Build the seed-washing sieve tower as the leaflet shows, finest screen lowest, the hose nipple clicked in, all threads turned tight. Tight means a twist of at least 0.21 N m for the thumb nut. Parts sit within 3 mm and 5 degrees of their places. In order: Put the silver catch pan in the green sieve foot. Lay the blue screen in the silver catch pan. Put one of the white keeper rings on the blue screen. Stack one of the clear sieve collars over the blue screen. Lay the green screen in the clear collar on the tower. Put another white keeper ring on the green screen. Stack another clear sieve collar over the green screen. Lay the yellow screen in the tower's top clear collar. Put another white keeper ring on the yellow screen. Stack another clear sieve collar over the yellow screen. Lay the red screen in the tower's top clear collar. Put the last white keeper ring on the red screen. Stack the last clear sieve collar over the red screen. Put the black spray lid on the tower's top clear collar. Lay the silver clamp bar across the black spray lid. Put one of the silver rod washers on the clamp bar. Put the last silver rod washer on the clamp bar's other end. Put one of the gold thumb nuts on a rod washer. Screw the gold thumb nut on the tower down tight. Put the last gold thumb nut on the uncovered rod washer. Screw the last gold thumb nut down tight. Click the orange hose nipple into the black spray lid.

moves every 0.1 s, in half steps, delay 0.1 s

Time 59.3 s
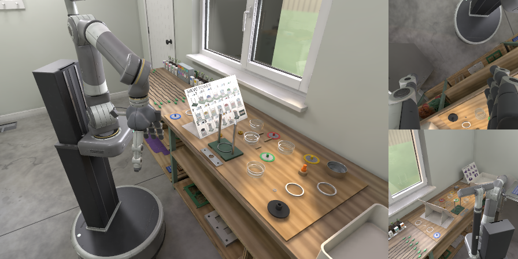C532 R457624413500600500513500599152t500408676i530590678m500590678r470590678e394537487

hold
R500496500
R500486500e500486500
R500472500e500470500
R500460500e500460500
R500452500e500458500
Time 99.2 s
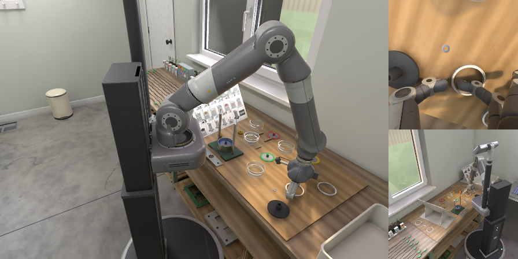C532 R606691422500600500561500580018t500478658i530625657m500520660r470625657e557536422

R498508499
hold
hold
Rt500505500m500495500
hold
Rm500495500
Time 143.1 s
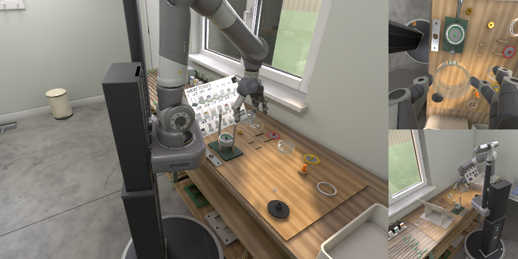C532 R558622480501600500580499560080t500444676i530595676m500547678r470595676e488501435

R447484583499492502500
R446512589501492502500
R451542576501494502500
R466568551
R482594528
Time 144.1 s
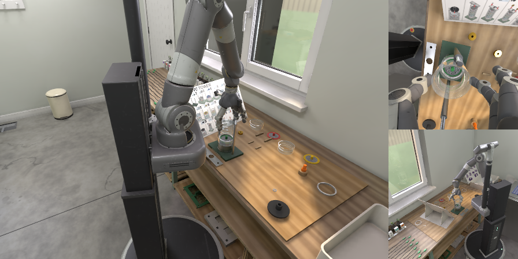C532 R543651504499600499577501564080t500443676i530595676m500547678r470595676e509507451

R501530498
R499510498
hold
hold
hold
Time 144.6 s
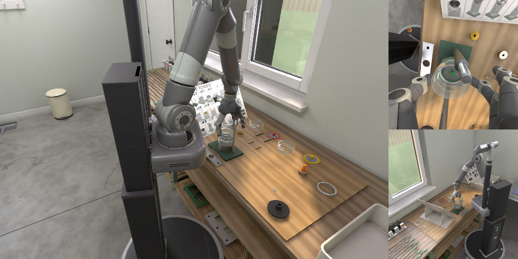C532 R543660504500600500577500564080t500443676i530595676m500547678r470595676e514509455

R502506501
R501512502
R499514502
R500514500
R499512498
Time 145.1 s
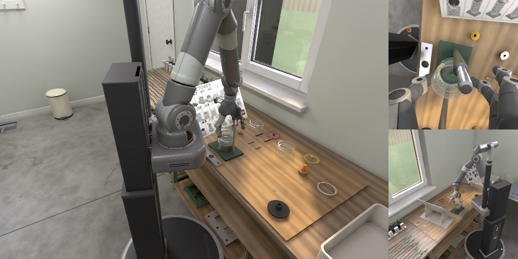C532 R543662504500600500577500564080t500443676i530595676m500547678r470595676e516510457

R499508496
hold
R501502498
hold
R500502500
Rt500512500m500483498
Rt500504500m500494500
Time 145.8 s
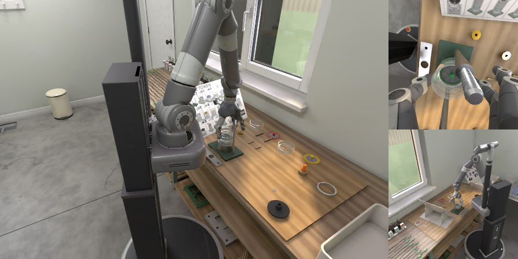C532 R543663504500600500577500564080t500443676i530595676m500547678r470595676e516511458

Rt500499500m500501500
Rt500498500m500502500
Rt500497500m500503500
Rt500497500m500503500
hold
Rt500496500i500508496m500506500r500508496
R500498500t500494500i500517491m500511500r500518490
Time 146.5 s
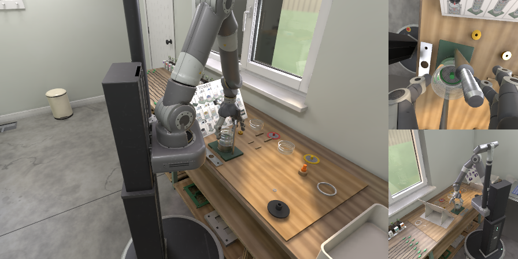C532 R543664504500600500577500564088t500440676i530595676m500551678r470595676e517511458

R500486500i500517490r500520488
R500470500t500493500i500523484m500494500r500523484
R501442498t500502500m500488500
R502418499
R511396499t500509499m500488491
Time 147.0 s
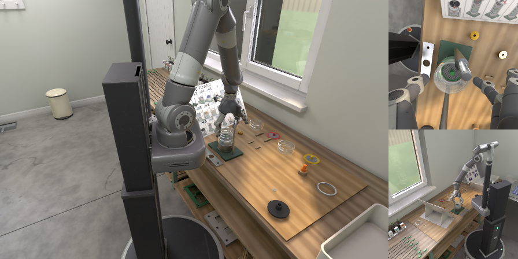C532 R543657504500600500577500564097t500432676i530621660m500553678r470622660e512508453

R521388497t500512500m500488486
R539402494499498502500t500512500m500488484
R557426488t500511500m500489489
R578456485498498501500t500509498m500490495
R593482483498496499500t500511490m500490498
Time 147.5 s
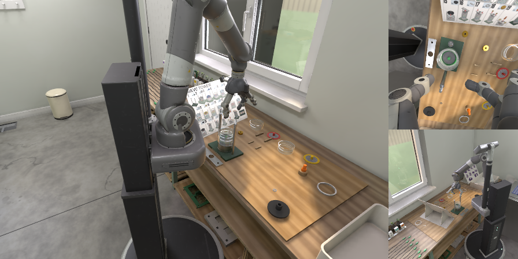C532 R551631502500600501576500565064t500446676i530623659m500534662r470624657e498503443

R606510480t500512486m500494499
R615530479500496500500t500512484m500495500
R616544477500496500500t500511489m500497500
R616548477501496498500t500509494
R613550478501496498500t500507498
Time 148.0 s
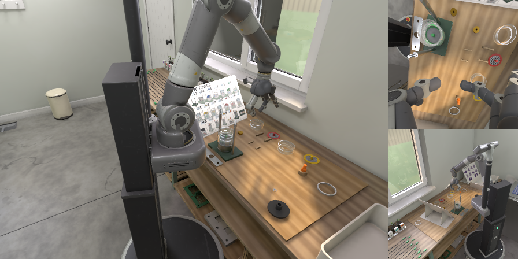C532 R580634497499600500574501568036t500464659i530623659m500524660r470625657e517509447

R613550480501496498500t500506500
R613550478501496498500t500505501
R613550478501494498500t500503500m500498499
R613550478t500504499i500499500m500494497r500497503
R615552479501496496500t500501500i500502498m500499500r500500499
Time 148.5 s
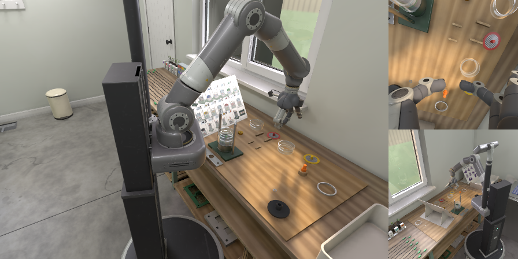C532 R611647491498600500570502571027t500473658i530623659m500523660r470625657e542523450

R611554480501496496500t500503499i500500499m500496498r500498502
R608558481501496496500t500501501i500505496m500503502r500502498
R602568483501496498500i500503497m500503501
R595578484i500503497
R574582486i500505496r500502498
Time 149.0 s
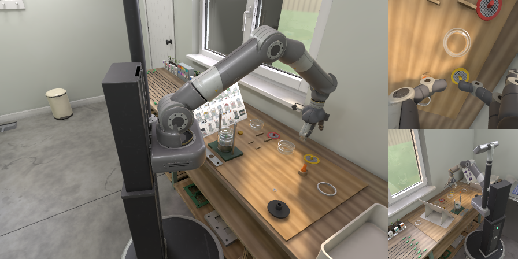C532 R641663485498600500568501573023t500475658i530620661m500521659r470624658e563546451

R550578490501498496500i500503497
R525558498i500503497
R510538503i500505496
R501518502i500503497
Ri500506494
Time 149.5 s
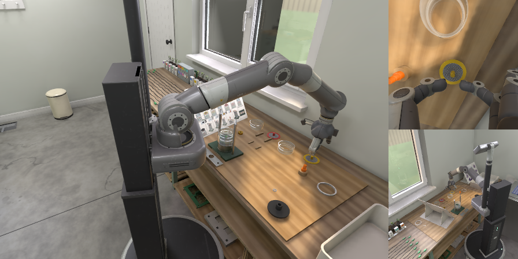C532 R653681483499600500567501574024t500475658i530619662m500522660r470623659e572565452

hold
Ri500505496
R499502502
R499512502
R500526500i500504496
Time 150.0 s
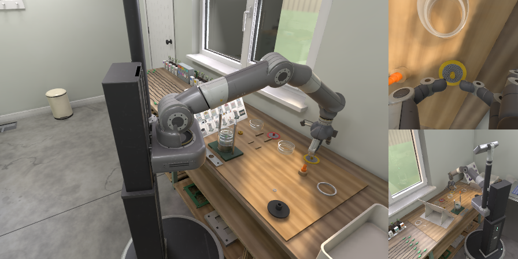C532 R653682483500600500567500574024t500475658i530621660m500522660r470623659e572565452

R500532500
R500532500
R498526499i500504496
R498516499
R500508500
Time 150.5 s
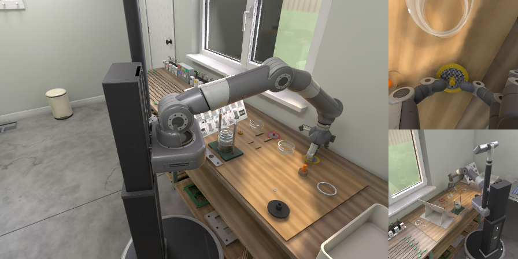C532 R653689483500600500567500574024t500475658i530621660m500522660r470623659e574570452

hold
hold
Rt500504500i500503497m500496500r500502498
Rt500505500m500495500
Rt500505500
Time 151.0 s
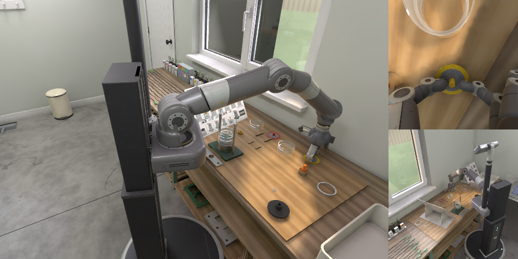C532 R653690483500600500567500574021t500476658i530621660m500521660r470623659e574571453

Rt500504500m500495500
Rt500503500m500495500
Rt500503500
Rt500504499m500495500
Rt500500499m500499499
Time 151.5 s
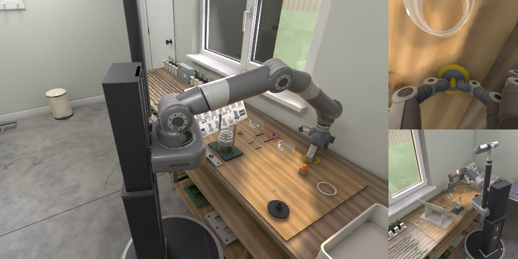C532 R653690483500600500567500574011t500481658i530620661m500515660r470622660e574571453

Rt500502498i500502498m500495497r500501499
Rt500504497i500498502m500492495r500496503
Rt500505497i500494505r500492506
Rt500506497i500493506m500491496r500492506
Ri500492506r500495504
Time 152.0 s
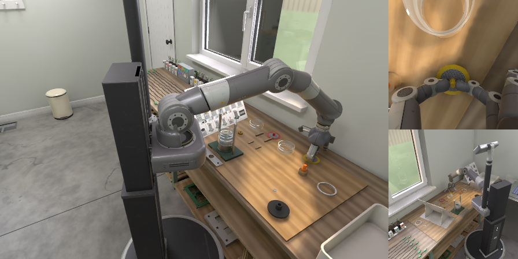C532 R653690483500600500567500574008t500482657i530617664m500513659r470613667e574571453

Ri500494504r500498501
Ri500495503
R498498499
R498484499i500495503r500502498
R493468502i500494503
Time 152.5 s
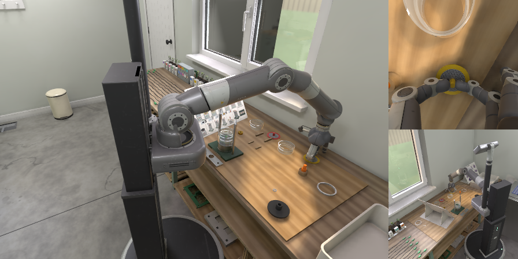C532 R653690483500600500567500574007t500482657i530608670m500513659r470603673e574571453

R467450506
R439436511i500495503
R411430516i500495503
R394430520
R385434519
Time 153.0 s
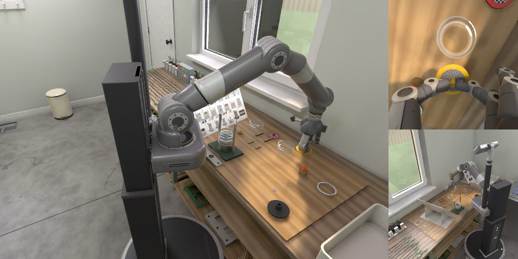C532 R641676485500600500567499574007t500482657i530601674m500513659r470602674e566552452

R383434521499498502500
R383436521
R383436521
R382436523499498504500
R382436523
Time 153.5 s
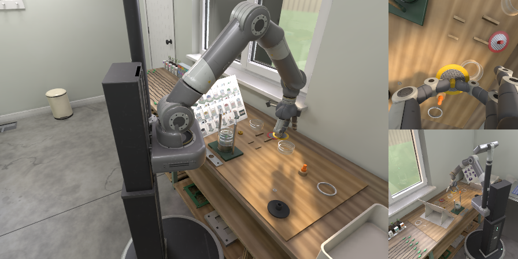C532 R606657492501600500566499575007t500482657i530598676m500513659r470602674e544525451

R383436521
R383436521499498502500
R382436523
R382438523
R382440523499498504500
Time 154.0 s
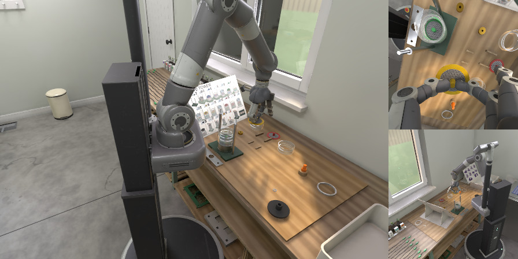C532 R574639497501600501565499576007t500482657i530598676m500513659r470602674e518509447

R385446521
R398470519
R415502517
R438546515
R460582510499498502500
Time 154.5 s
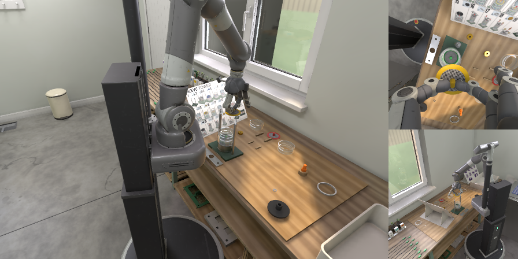C532 R546633502501600500564499577007t500482657i530598676m500513659r470602674e496503442

R480600505
R496598501
R500574500
R500546500
R500520500
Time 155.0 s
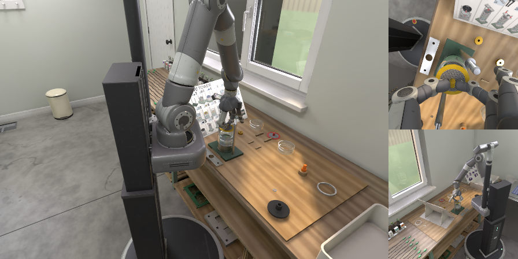C532 R543656503499600500564501577007t500482657i530598676m500513659r470602674e511508452

hold
hold
hold
R501504498
R501510498
R500514500
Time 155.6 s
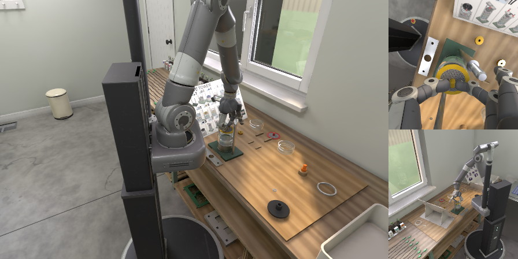C532 R542658503500600500564500577007t500482657i530598676m500513659r470602674e513509454

R500516500
R500518500
R501518498
R501514498
R500510500
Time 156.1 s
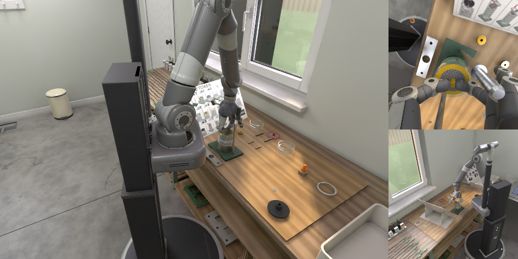C532 R543663503500600500564500577007t500482657i530598676m500513659r470602674e516511456

hold
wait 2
Rt500503499m500495498r500503498
Rt500500501m500499500r500501500
Rt500498500m500501500
Rt500497500m500503500
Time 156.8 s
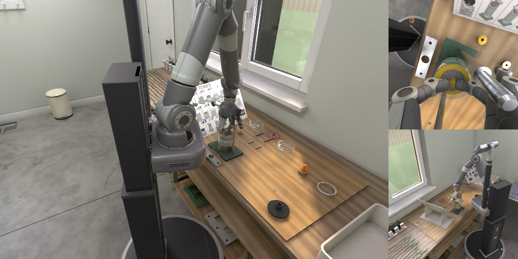C532 R543664503500600500564500577009t500481658i530598676m500514660r470601675e517511457

Rt500496499m500504499
Ri500502499m500504500
Rt500497500i500505497m500504500r500504498
Rm500502500
R500494500t500498500
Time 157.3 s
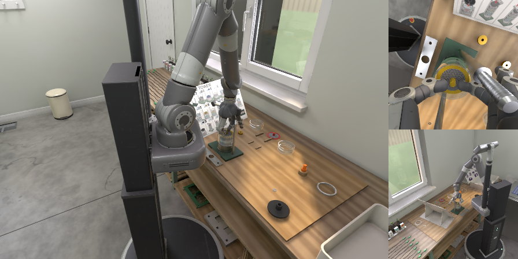C532 R543664503500600500564500577017t500478657i530600674m500518659r470605672e517511457

R500480500
R500454500t500501500i500509495r500509494
R501426498t500501501i500515490m500501501r500512492
R508404494i500515490r500516488
R516394486500502500500t500501501i500511492
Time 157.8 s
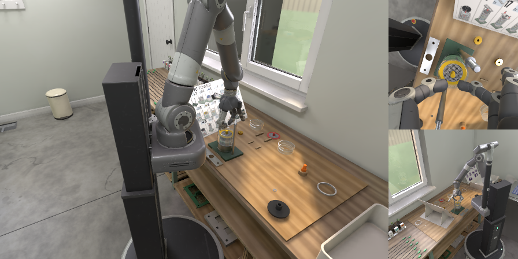C532 R543652503500600500564500577018t500477657i530612667m500519660r470612668e510507451

R531404475i500509493r500509493
R548426461498502501500r500508493
R565458449498504501500i500504496r500505496
R578492438499504502500r500504497
R587520430499506502500
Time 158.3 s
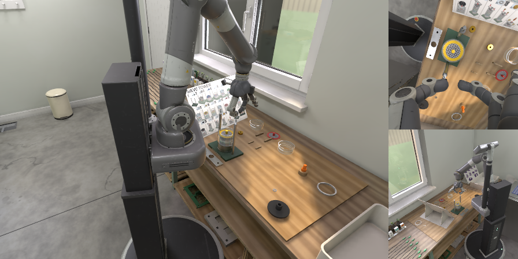C532 R553632495500600500565500576018t500478658i530623659m500519660r470623658e496503441

R592540427498506499500
R592552427498506499500
R592558427499506498500
R592558427501508498500
R589558428501508498500
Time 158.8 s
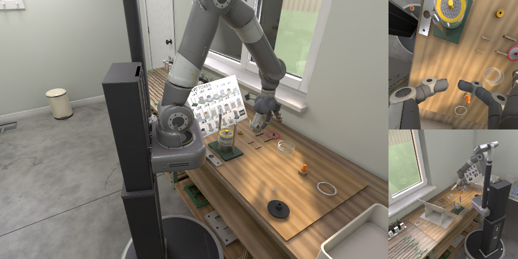C532 R580644473499600500569501572018t500478658i530624657m500519660r470624657e514507441

R589558428499506498500
R592558427499506498500
R592558427499508498500
R592558427501508498500
R589558428501506498500
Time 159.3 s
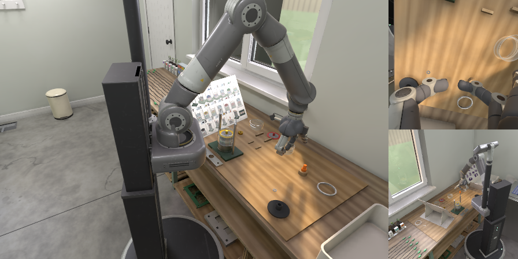C532 R604660453499600500574501567018t500478658i530624657m500519660r470625657e537518437

R589558428499506498500
R591558429499506498500
R591558429501506496500
R584554433
R576550439499504498500
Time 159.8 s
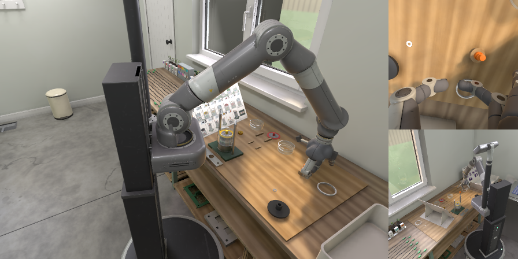C532 R629676433499600500578501563018t500478658i530624657m500519660r470625657e557536429

R559540456
R538528475
R518516488
R505506495
R502500499501500498500
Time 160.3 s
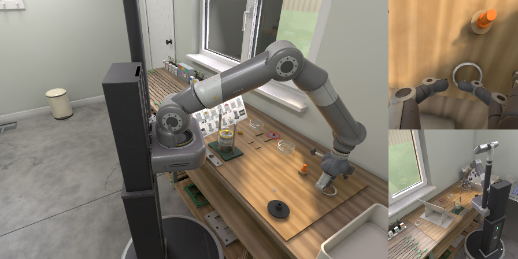C532 R640684425499600500579501561018t500478658i530624657m500519660r470625657e567549424

hold
hold
R499512502
R499524504
R499532502
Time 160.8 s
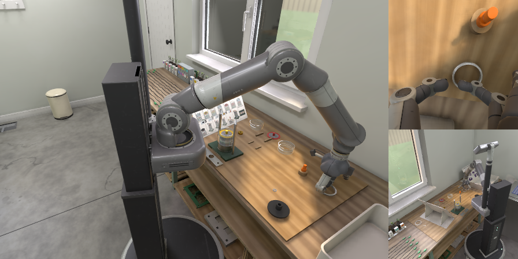C532 R640686425499600500579500561018t500478658i530624657m500519660r470625657e567550424

R500530500
R498522499
R500514500
R500508500
hold
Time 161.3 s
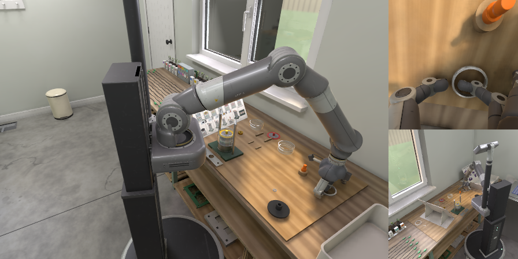C532 R640692425499600500579500561018t500478658i530624657m500519660r470625657e569554424

hold
Rt500504500m500496500
Rt500505500m500495500
Rt500505500m500495500
Rt500504500m500495500
Rt500504500m500495500
Rm500495500
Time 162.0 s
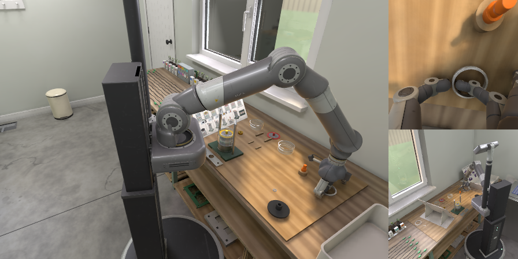C532 R640692425500600500579500561008t500483658i530624657m500514660r470625657e569554424

Rt500504500m500495500
Rt500504500m500495500
Rt500504500
Rt500500499m500499499
Rt500502498i500498502m500496497r500498502
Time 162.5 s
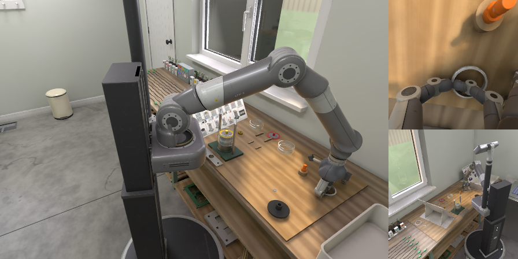C532 R640692425500600500579500561000t500487659i530624657m500509661r470625657e569554424

Rt500502497i500494505m500495496r500493506
Rt500503498i500493506m500495497
R498498499i500492506r500492506
R498486499t500504498i500492506m500494497r500493506
R497470503i500492506m500493497r500492506
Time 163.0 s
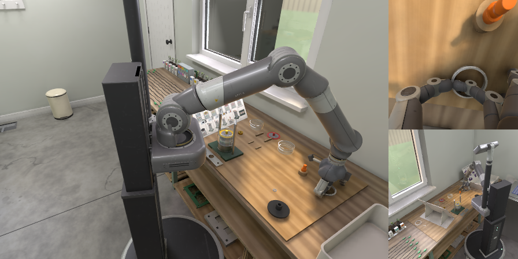C532 R640692425500600500579500561000t500487658i530618662m500508660r470618663e569554424

R482448514i500492505r500492505
R464428526t500503499i500492505m500495498r500496503
R439424542i500492505m500496498
R419430557500502500500t500504498i500492505m500495497
R408436565i500492505m500494496r500501499
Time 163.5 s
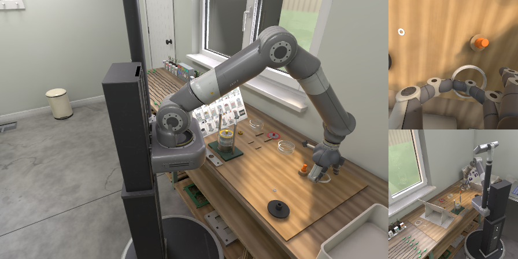C532 R630676432500600500579500561000t500487658i530605671m500507660r470609670e561540427

R406442566t500505497i500494503m500493496
R404446566i500496502m500492495
R404446566499502504500i500497501m500491495r500497502
R404444568i500497501r500495503
R403446570501502502500t500506497
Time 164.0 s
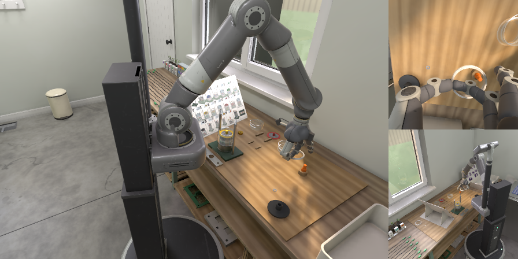C532 R604660450501600499580500560000t500487658i530597675m500507660r470608670e540520435

R404446568t500506496
R404446566
R404444568499502502500r500498501
R404444568
R404446568
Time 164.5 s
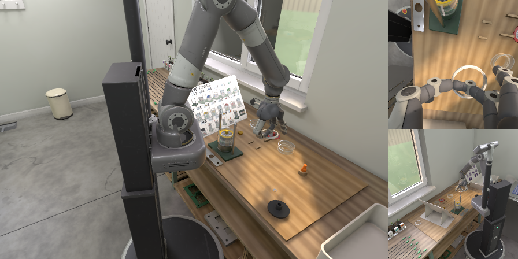C532 R578645468501600500581499559000t500487658i530595676m500507660r470603673e515507440

R406446568r500498501
R406446568501502504500
R406446568
R408456567r500498501
R411472563499500502500
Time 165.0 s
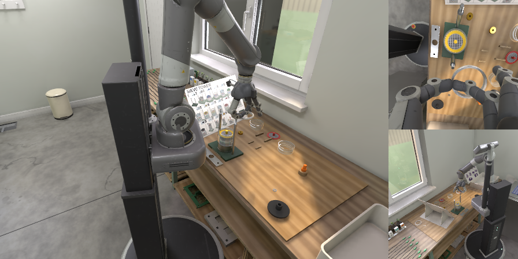C532 R552630486501600500581500558000t500487658i530595676m500507660r470601674e491502437

R427504551
R446536542
R466576526501502502500
R482604514r500498501
R492608506
